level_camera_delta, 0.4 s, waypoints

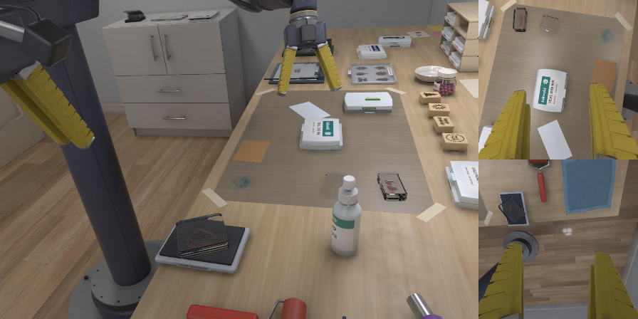R -235 183 307, 0 100 0, -42 0 -91, 110. L 132 327 829, 0 91 -42, -100 -1 -4, 100. Camera 447, -5 51 86, 99 10 0

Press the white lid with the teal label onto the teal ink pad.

done
